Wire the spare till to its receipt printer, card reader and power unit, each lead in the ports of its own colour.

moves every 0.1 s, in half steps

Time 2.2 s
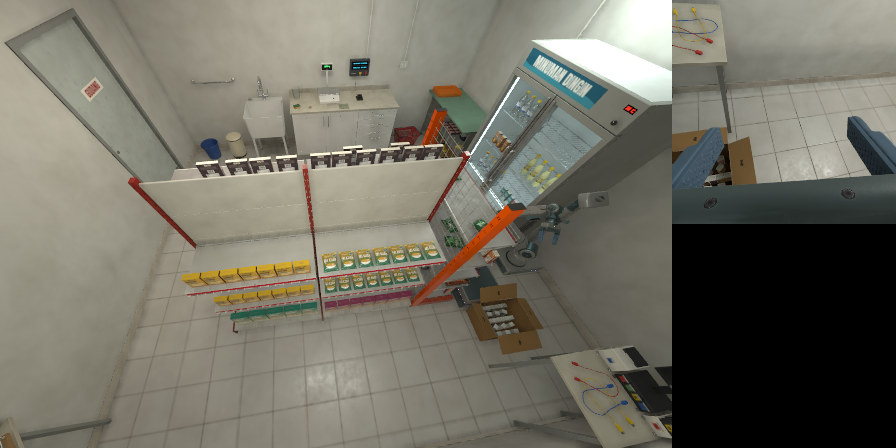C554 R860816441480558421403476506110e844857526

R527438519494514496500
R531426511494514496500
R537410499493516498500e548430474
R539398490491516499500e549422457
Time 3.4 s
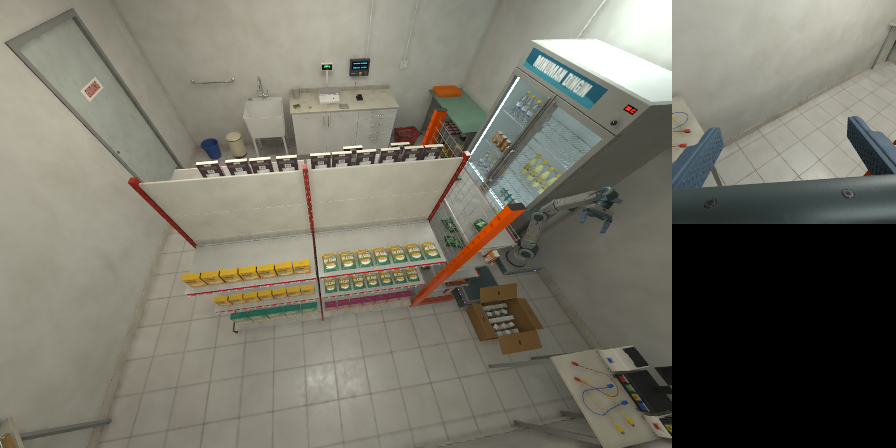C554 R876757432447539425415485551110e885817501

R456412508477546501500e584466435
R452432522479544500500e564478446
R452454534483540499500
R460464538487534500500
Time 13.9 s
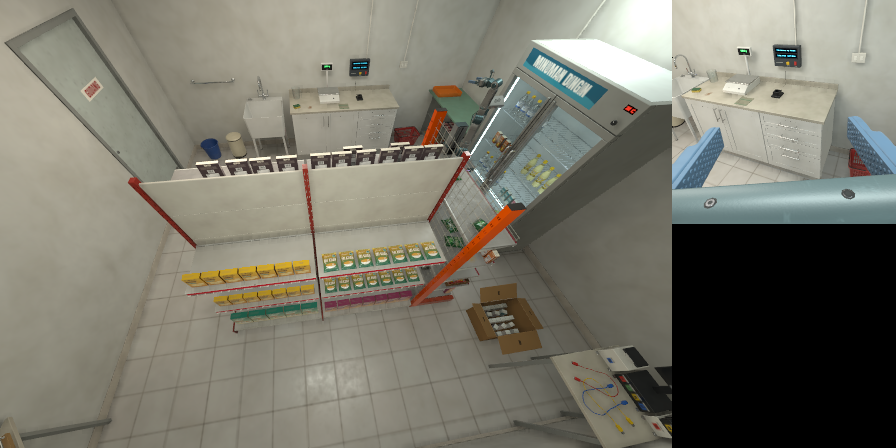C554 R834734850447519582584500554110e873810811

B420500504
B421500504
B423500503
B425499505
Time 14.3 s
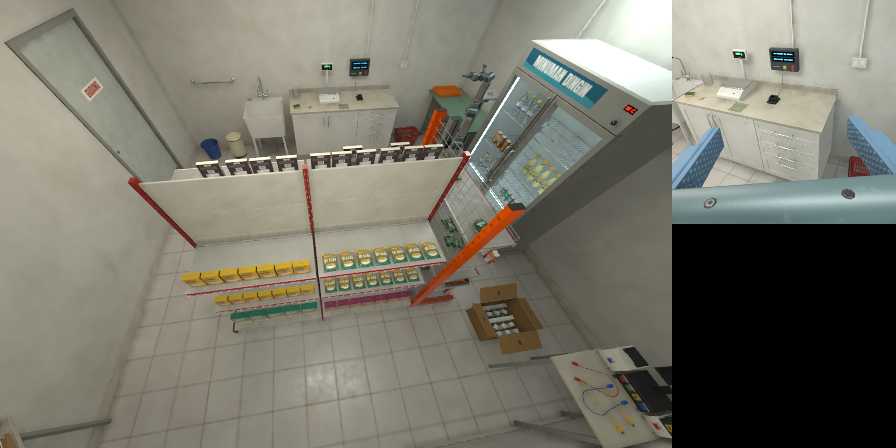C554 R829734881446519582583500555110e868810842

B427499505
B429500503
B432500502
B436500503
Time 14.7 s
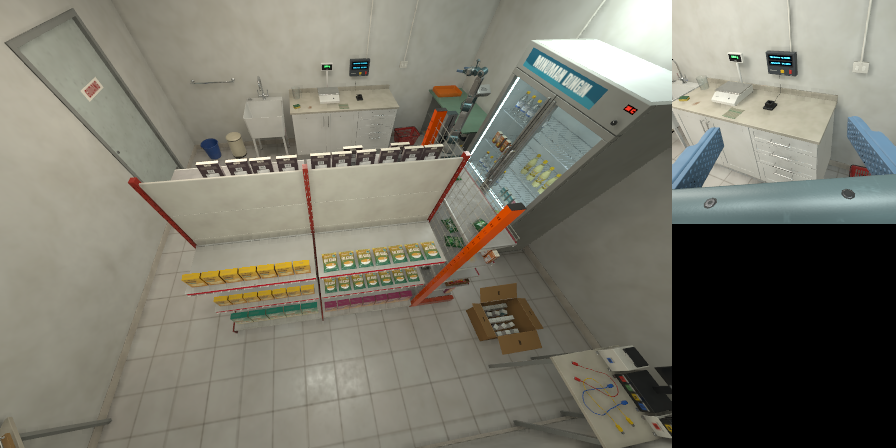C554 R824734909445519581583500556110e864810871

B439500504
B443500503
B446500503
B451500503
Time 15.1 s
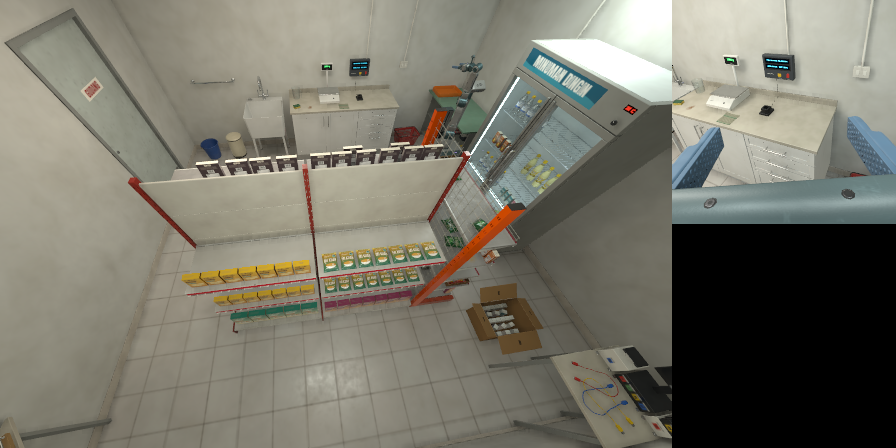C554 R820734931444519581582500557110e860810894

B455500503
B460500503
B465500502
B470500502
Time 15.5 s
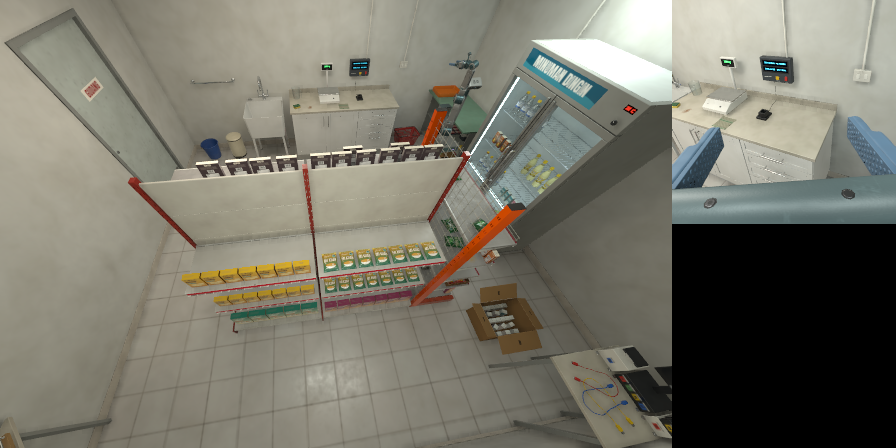C554 R817734948444519580582500558110e857810910

B474500501
B479500501
B484500501
B490500500
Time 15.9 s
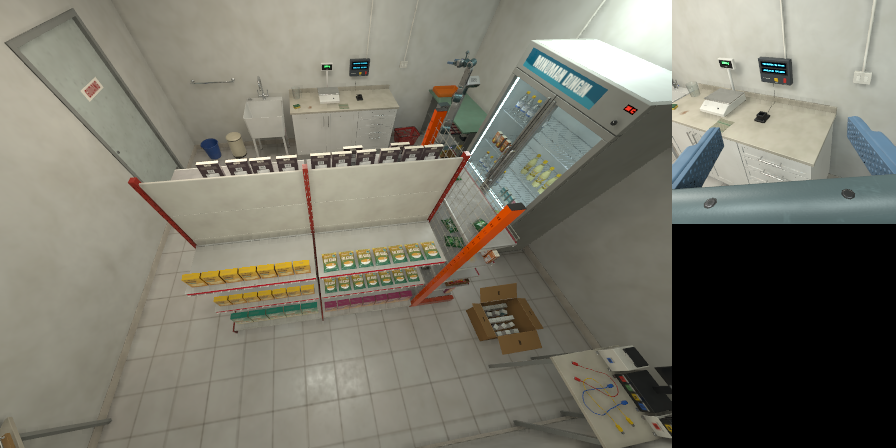C554 R815734956443519580582500558110e856810919

hold
B499500497
B500500492
B500500484
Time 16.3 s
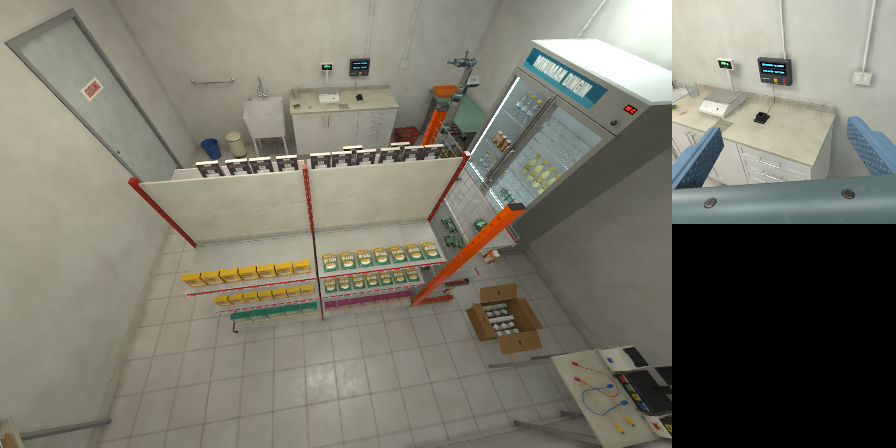C554 R815734957444519580582500557110e855810920

B500500476
B500500469
B500500462
B500500456
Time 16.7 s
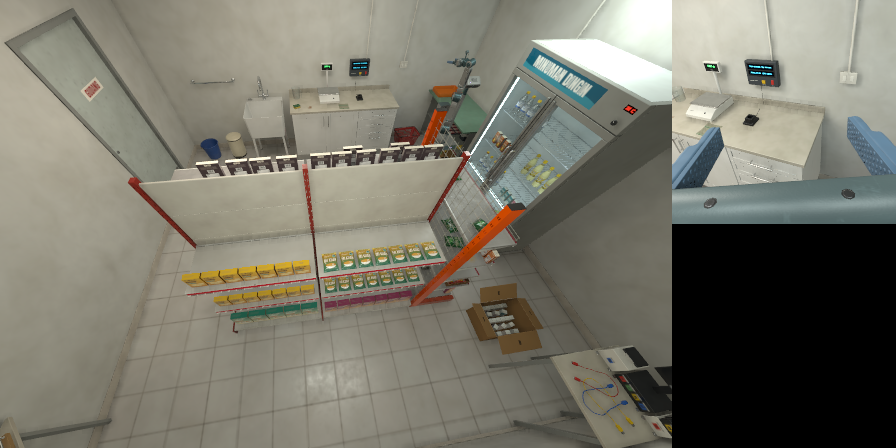C554 R817734960450519585586500551110e855810920

B500500450
B500500444
B500500438
R500500500 B500500433
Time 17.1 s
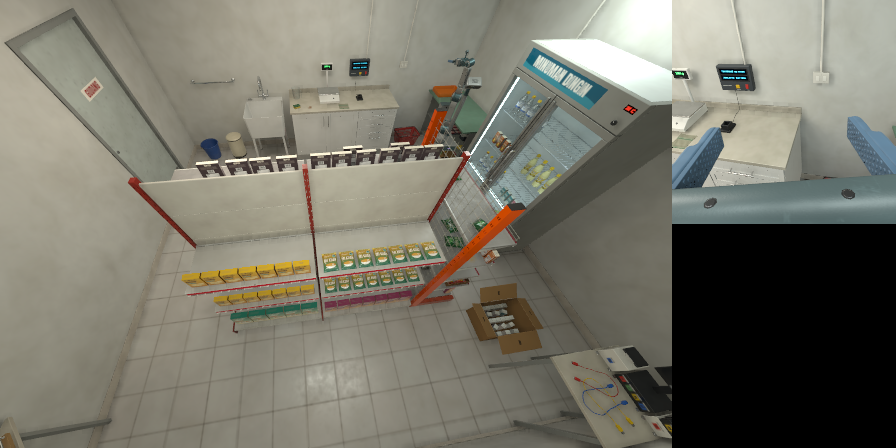C554 R823734965463519591593500537110e854810920

B500500428
B500500424
B500500419
R500500500 B500500416
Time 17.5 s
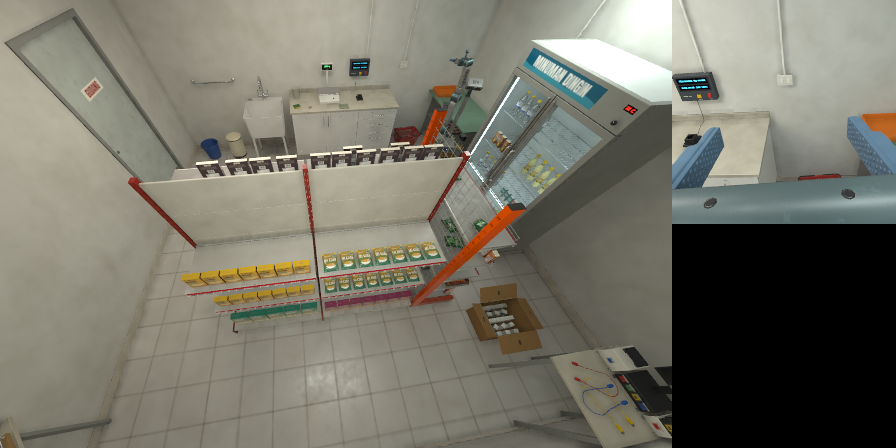C554 R831734971483519597598500517110e852810920

B500500412
B500500410
B500500408
B500500407
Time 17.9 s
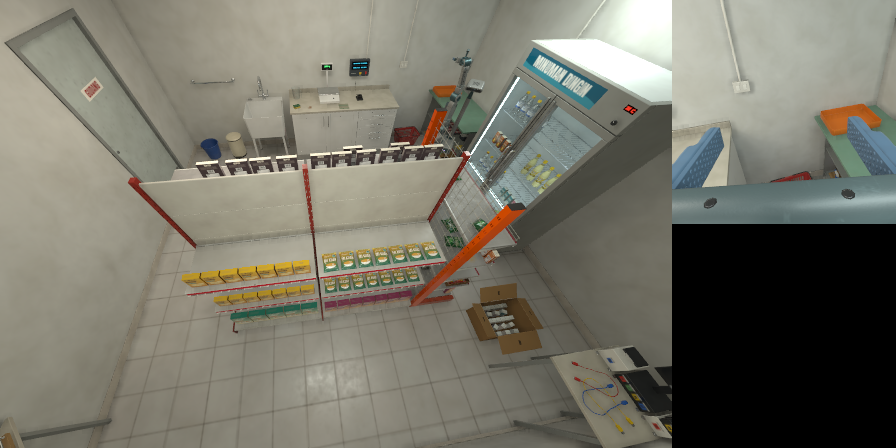C554 R842734975507519598600500493110e850810920

B500500407
B500500407
B500500407
B500500408
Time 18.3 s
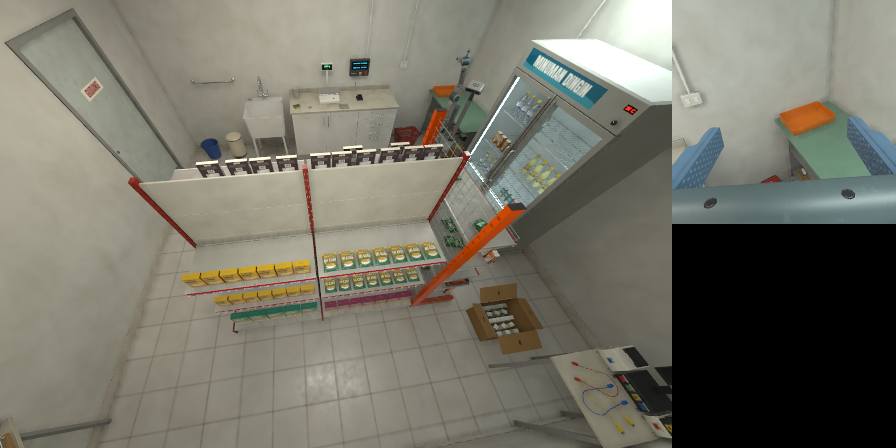C554 R855734976532519593595500468110e849810921

B500500409
B500500412
B500500415
B500500419
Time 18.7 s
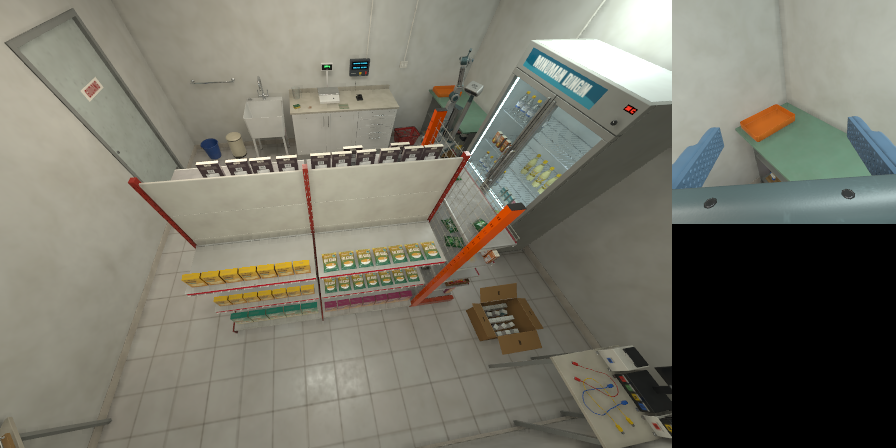C554 R866734974553519582584500446110e847810923

B500500422
B500500427
B500500432
B500500437
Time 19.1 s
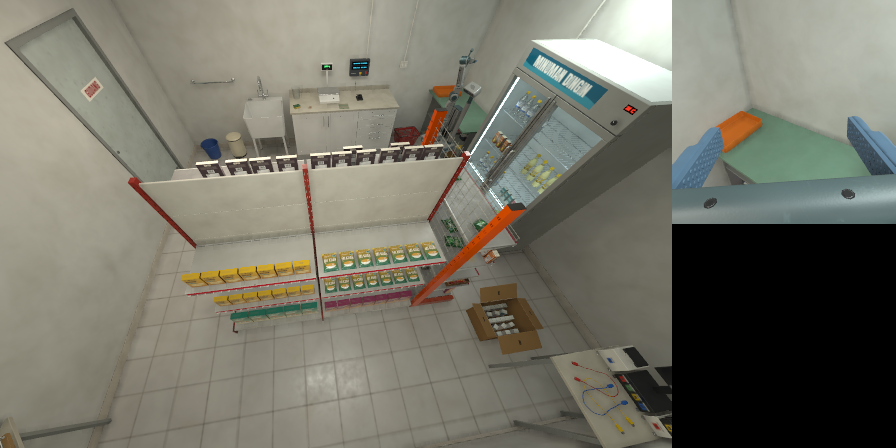C554 R875734970569519570571500430110e846810924

B500500443
B500500449
B500500456
B500500462
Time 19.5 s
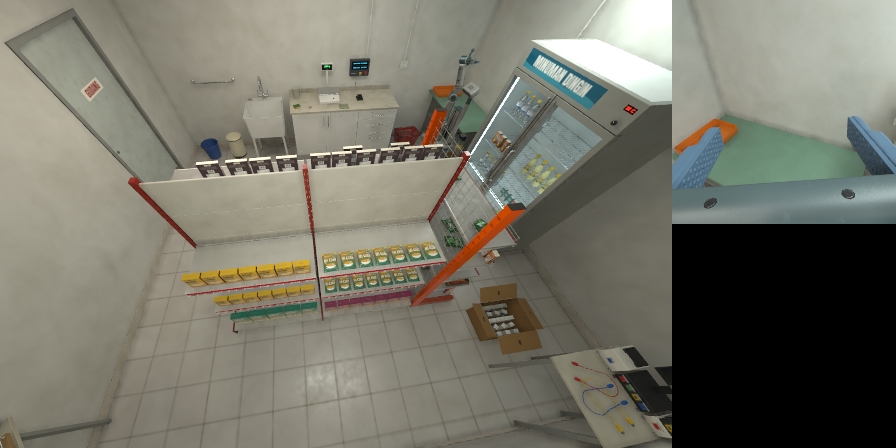C554 R882734967579519559560500420110e846810925

B500500469
B500500476
B500500483
B500500490
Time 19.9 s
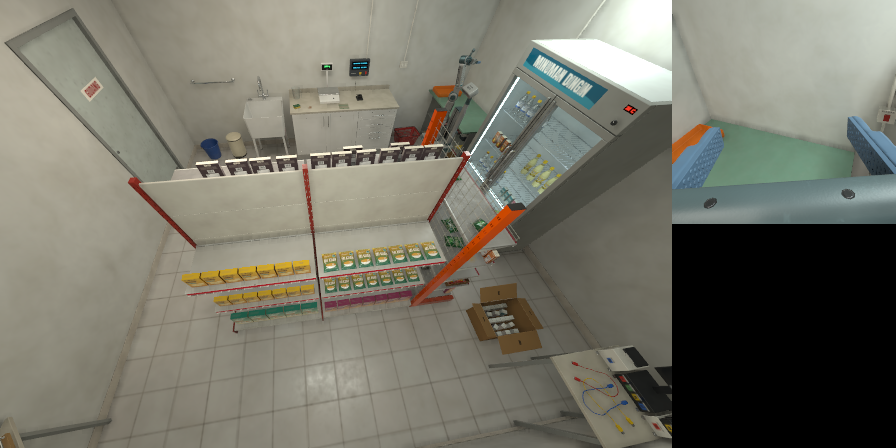C554 R884734964583519553554500416110e846810926

hold
hold
hold
R481502521508490506500 B500500500
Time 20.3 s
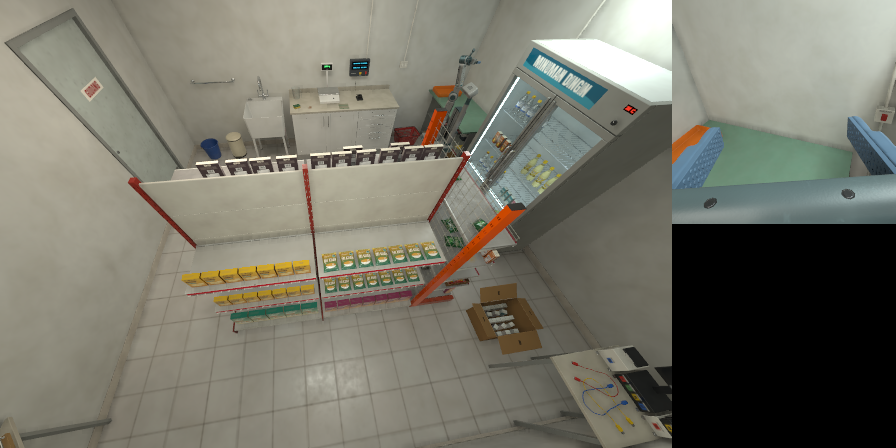C554 R885734964583519552553500415110e846810926

R457506543515480514500
R426512564522468524500
R402516575526460534500
R382522576526454542500
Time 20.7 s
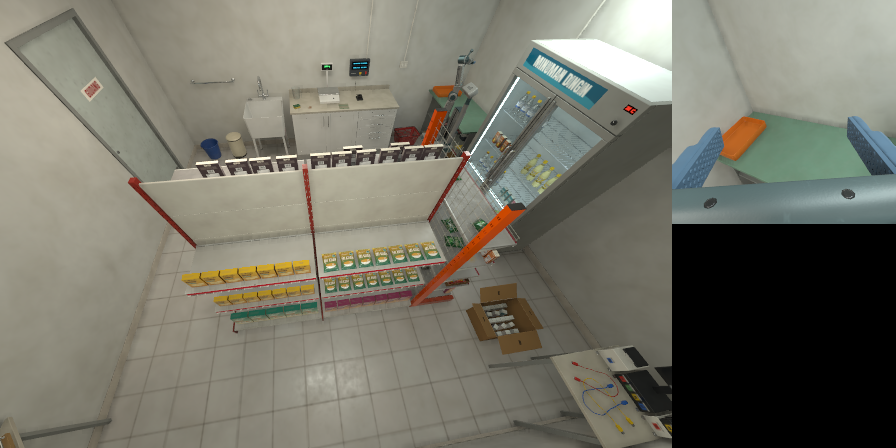C554 R872736975568522570567520429110e845810927

R367528570524452549500
R356534557517454553500
R352540543510454558500
R349544525500456559500
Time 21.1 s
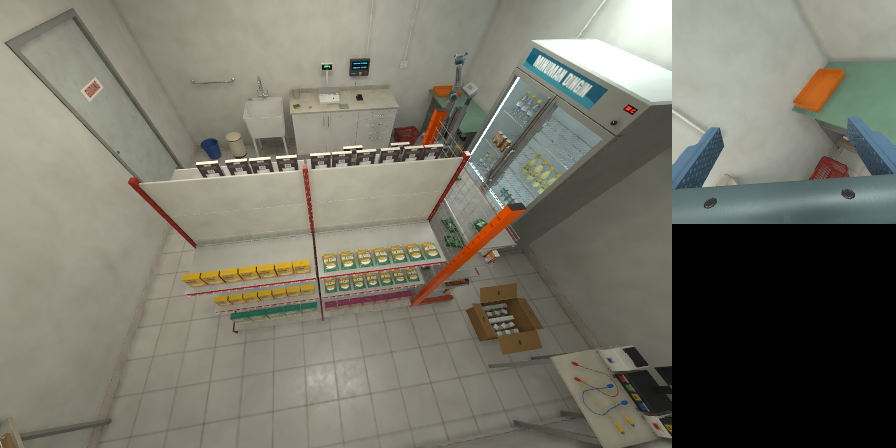C554 R844742987533530590572553456110e846810928

R347546509494458561500
R350548489486462561500
R351552474477464560500e501500516
R356554458470466558500e497500518
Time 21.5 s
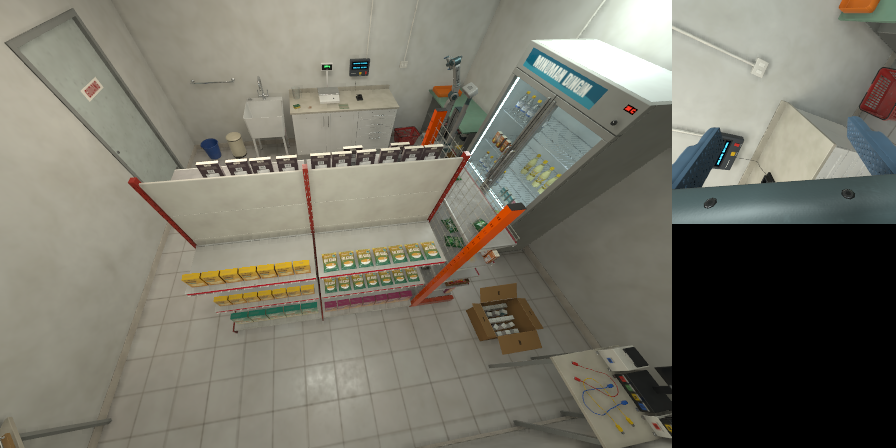C554 R814752986493542590555577468110e847810930

R362556443463468554500e500502515
R371558426456474552500
R380558413450476548500
R390558401444480541500
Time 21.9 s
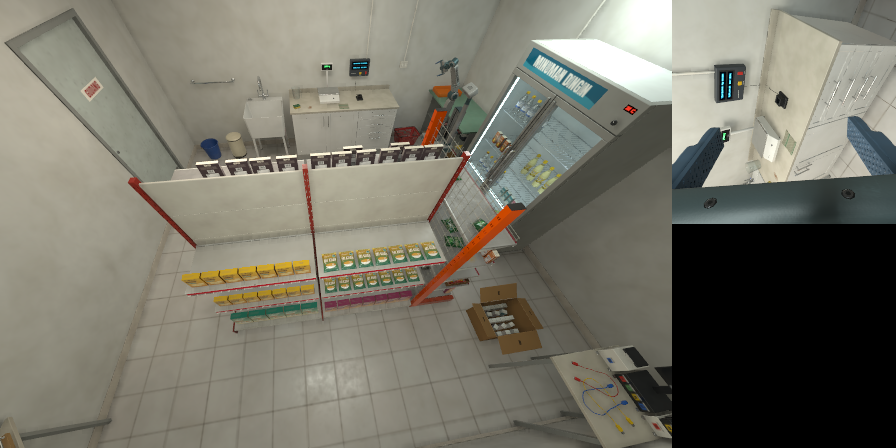C554 R788763972460557572533582453110e847810932

R403556388438482537500
R416554376434486530500
R430552367430488523500
R445550360425490514500
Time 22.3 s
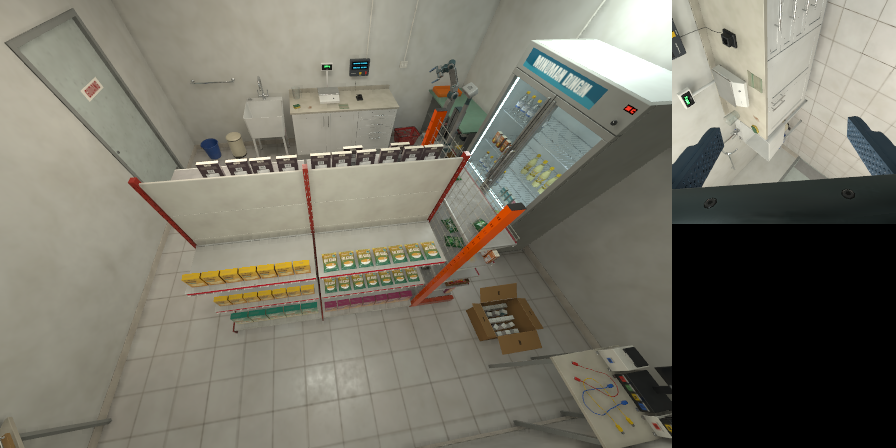C554 R770774949440571538524561424110e846810933

R458548356425492507500
R476540361429496500500
R491532373435498494500
R499522398446498490500
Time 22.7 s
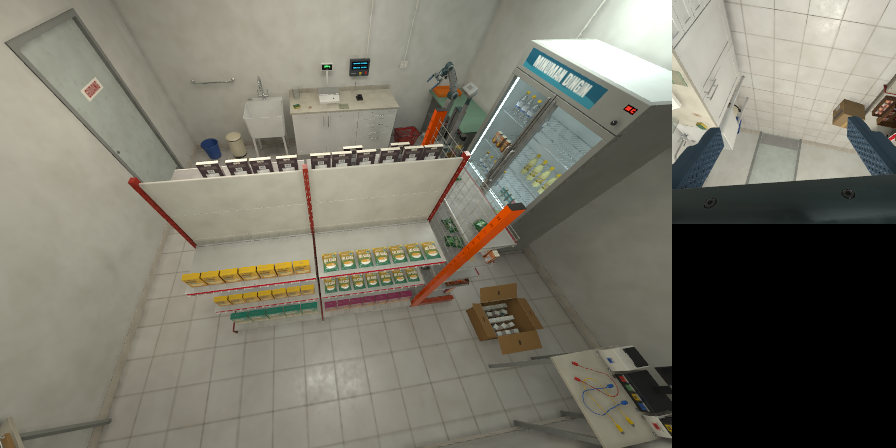C554 R764782921439579499525519405110e846810934

R503516425462498491500
R504508459477500495500
hold
hold
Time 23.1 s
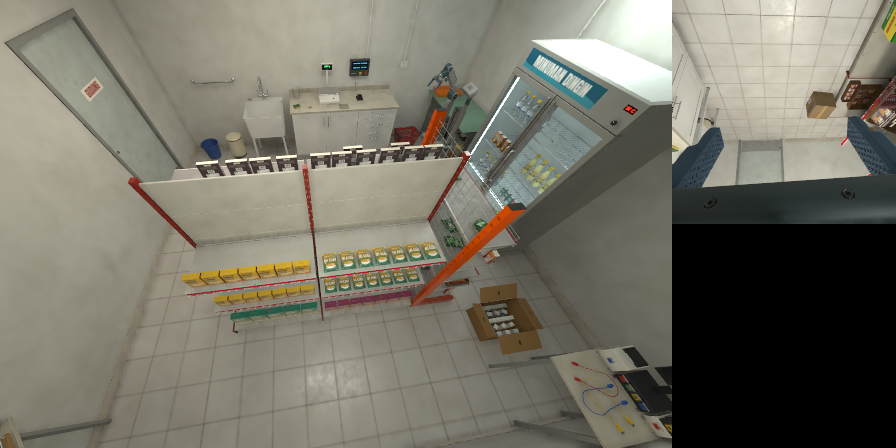C554 R765784911442580484526500403110e847810934

hold
B501500500
B503500500
R500500500 B507500499
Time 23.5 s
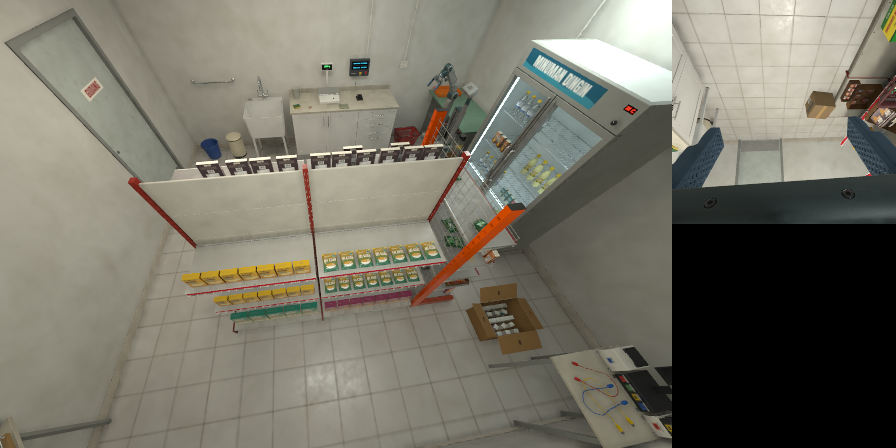C554 R765784911442580484526500403110e846810934

B511500499
B515500498
B518500498
B522500497
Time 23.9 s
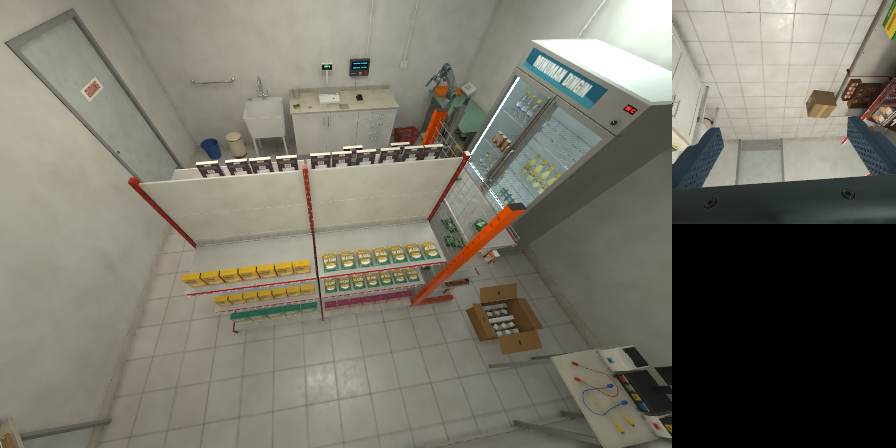C554 R759784911442580484526500403110e841810933

B525500497
B529500497
B533500497
B536500496
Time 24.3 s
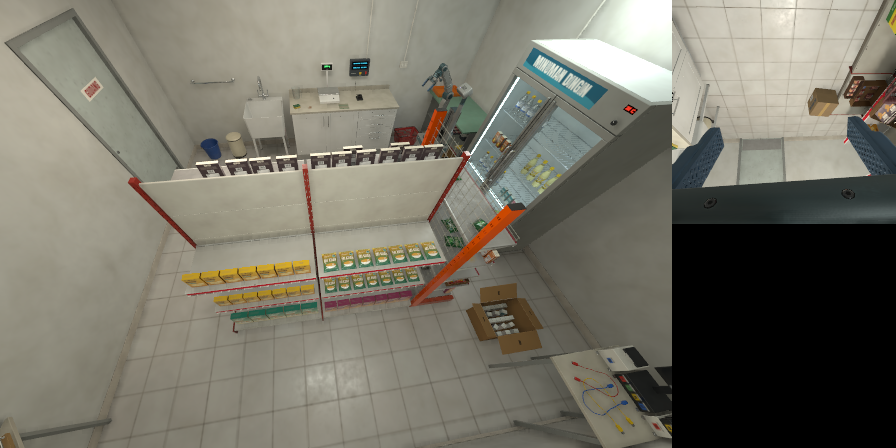C554 R748784910442580485525500403110e830810932

B540500495
B543500495
B546500495
B549500495
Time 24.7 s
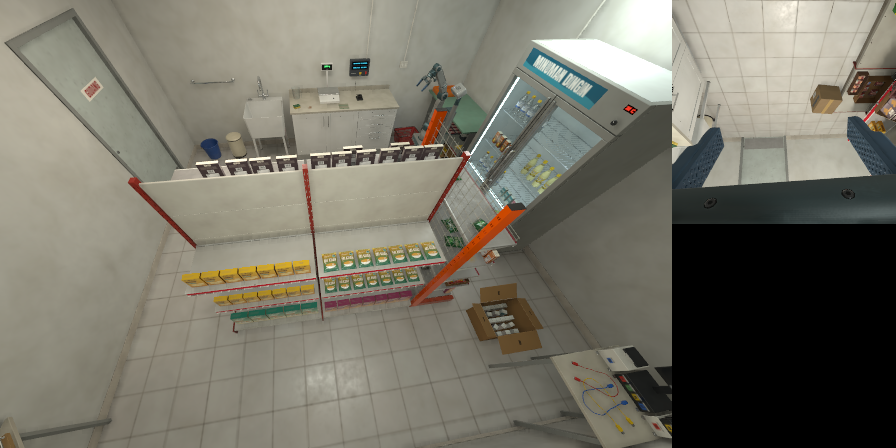C554 R731784909442580485524500403110e813810930

B552500494
B555500494
B558500494
B561499494
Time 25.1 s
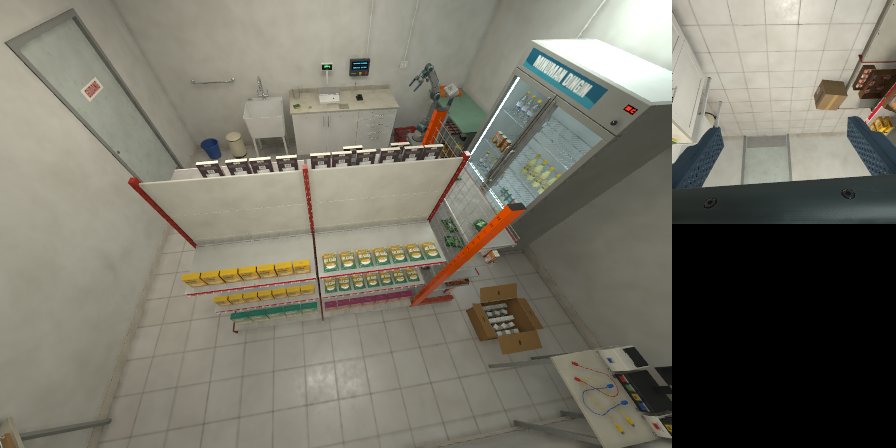C554 R709784909441580486523500403110e792810928

B564499493
B566499494
B568500496
B570500495
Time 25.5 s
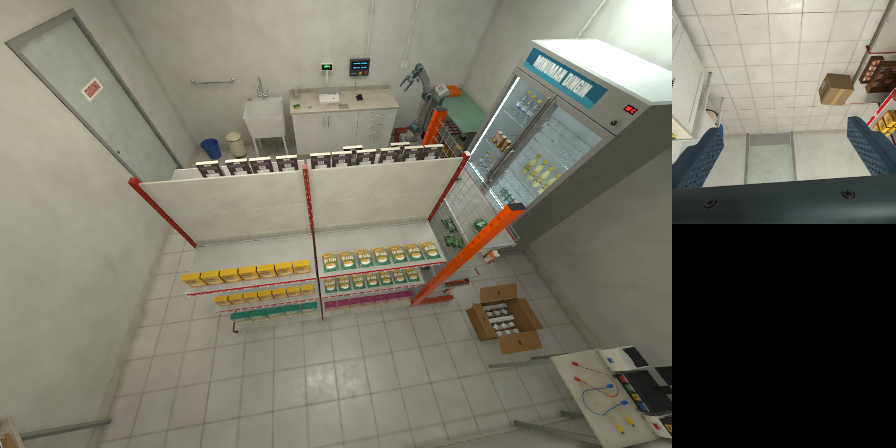C554 R683784908441580487521500402110e766810926

B572499493
B574499491
B575499492
B577500494
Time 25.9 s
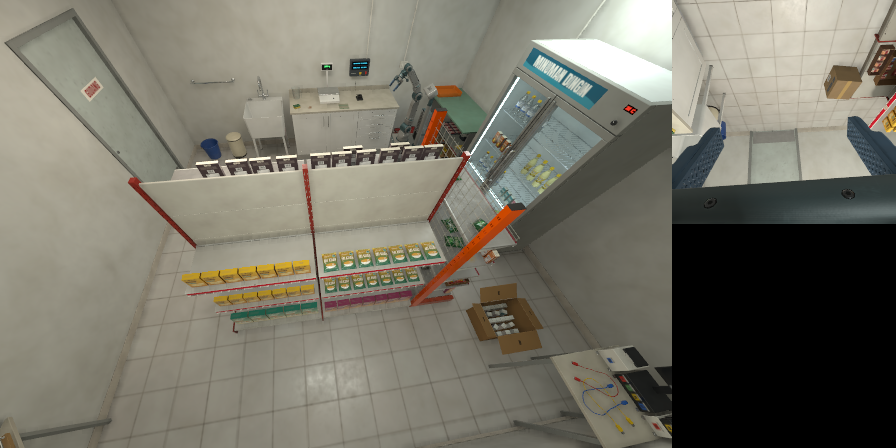C554 R653784908441580489519500402110e737810924

B578499493
B580499493
B581499492
B582500494
